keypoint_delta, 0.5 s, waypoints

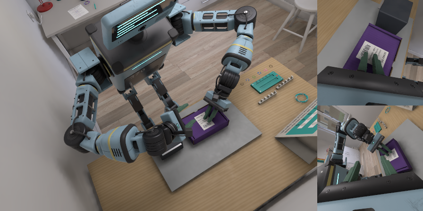R -2 707 421, 56 43 71, 33 67 -67, 60. L 86 887 495, -47 75 -46, -67 4 74, 15. Base. Camera 975, -14 82 55, 99 17 0

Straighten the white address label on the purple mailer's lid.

R501500499499501501500500500 L553445548471503534532501469 B500500500
